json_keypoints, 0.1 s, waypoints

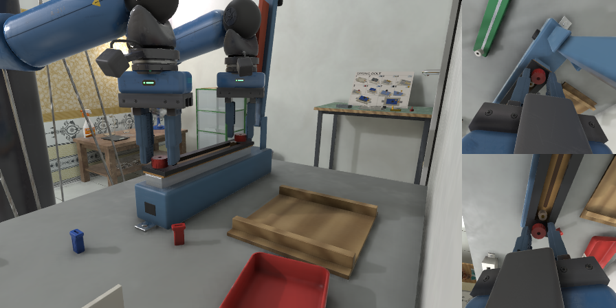R 403 -209 107, 0 0 -100, 100 6 0, 32. L 489 4 109, 0 0 -100, 100 6 0, 32. Base. Camera 601 -612 224, -20 95 -25, 98 21 1
{"right": {"points": [403.1, -208.8, 227.4, 377.4, -210.7, 107.4, 429.0, -207.4, 107.4]}, "left": {"points": [489.1, 3.8, 229.1, 515.2, 5.4, 109.1, 463.4, 2.1, 109.0]}, "base": [0.0, 0.0, 0.000]}

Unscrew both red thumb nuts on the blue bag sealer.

{"right": {"points": [403.7, -209.4, 227.0, 386.6, -189.9, 107.0, 420.5, -229.0, 107.0]}, "left": {"points": [489.1, 4.4, 229.0, 506.1, -15.6, 109.1, 472.1, 23.6, 109.0]}, "base": [-0.6, 0.5, 0.000]}
